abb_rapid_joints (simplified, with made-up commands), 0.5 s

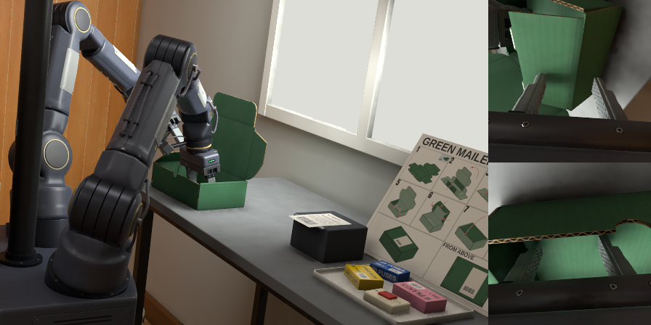R joints -53 52 -10 78 -16 56 48, 456 146 16, 21 2 -98, -10 100 0, 70. L joints 18 15 -13 97 35 66 -37, 462 300 79, 33 -64 -69, -7 72 -69, 58. Torso joints 350. Base. Camera -486 -1507 524, 53 82 -21, 85 -51 13
T_ROB_R: MoveAbsJ [-52.6,52.4,-10.3,77.8,-16.3,56.3,48.1], v10, fine, tool0;
T_ROB_R: g_MoveTo 70.4;
T_ROB_L: MoveAbsJ [18.4,15.1,-12.6,97.5,35.4,65.7,-36.5], v10, fine, tool0;
T_ROB_L: g_MoveTo 57.9;
Set_torso [349.8];
Set_base [0.0,0.0,0.0];

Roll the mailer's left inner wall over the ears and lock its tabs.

T_ROB_R: MoveAbsJ [-52.4,53.1,-10.3,78.4,-16.3,54.9,48.3], v20, fine, tool0;
T_ROB_R: g_MoveTo 70.3;
T_ROB_L: MoveAbsJ [-2.7,9.3,-14.9,110.1,-1.6,34.0,-5.6], v200, fine, tool0;
T_ROB_L: g_MoveTo 49.6;
Set_torso [349.0];
